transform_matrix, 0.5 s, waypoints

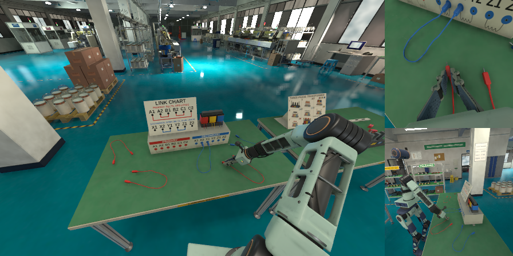R 577 -43 24, 25 50 -83, 89 -45 0, 12. Base. Camera 5 143 752, 79 7 -61, 9 -100 0
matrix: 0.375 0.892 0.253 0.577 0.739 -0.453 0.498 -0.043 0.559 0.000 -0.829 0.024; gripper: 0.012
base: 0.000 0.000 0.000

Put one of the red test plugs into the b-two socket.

matrix: 0.387 0.887 0.253 0.576 0.738 -0.463 0.491 -0.032 0.552 -0.003 -0.834 0.042; gripper: 0.000
